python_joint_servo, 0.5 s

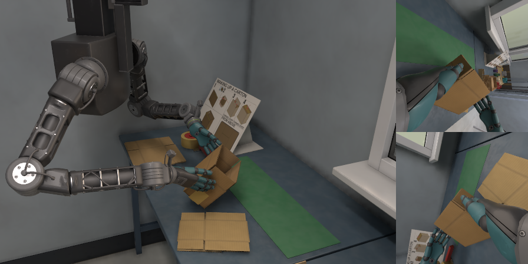R joints -23 50 -5 124 96 -38 62, 393 -154 1000, -1 100 -1, 77 0 -64, 30, tips 55 104 75, 27 143 97, 5 155 100, -18 144 98. L joints -11 25 -24 125 55 -45 85, 393 -7 1000, -2 -100 0, -77 1 64, 31, tips 55 -104 75, 27 -144 97, 4 -156 99, -18 -145 98. Torso joints 428. Base. Camera 632 -1304 1652, -17 90 -41, 98 19 1
right.servo_j([-0.401, 0.867, -0.081, 2.157, 1.676, -0.657, 1.081])
right.gripper.move(0.030)
right.move_thumb(0.055, 0.104, 0.075)
right.move_index(0.027, 0.143, 0.097)
right.move_middle(0.005, 0.155, 0.100)
right.move_ring(-0.018, 0.144, 0.098)
left.servo_j([-0.183, 0.444, -0.413, 2.184, 0.963, -0.789, 1.483])
left.gripper.move(0.031)
left.move_thumb(0.055, -0.104, 0.075)
left.move_index(0.027, -0.144, 0.097)
left.move_middle(0.004, -0.156, 0.099)
left.move_ring(-0.018, -0.145, 0.098)
torso.move(0.428)
base.move(0.000, 0.000, 0.000)

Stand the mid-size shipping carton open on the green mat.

right.servo_j([-0.225, 0.605, -0.007, 1.806, 1.951, -0.864, 0.392])
right.gripper.move(0.016)
right.move_thumb(0.056, 0.104, 0.074)
right.move_index(0.027, 0.142, 0.098)
right.move_middle(0.005, 0.147, 0.109)
right.move_ring(-0.018, 0.145, 0.098)
left.servo_j([0.057, 0.350, -0.566, 1.810, 1.378, -0.530, 0.790])
left.gripper.move(0.014)
left.move_index(0.027, -0.143, 0.097)
left.move_middle(0.005, -0.143, 0.112)
left.move_ring(-0.017, -0.144, 0.099)
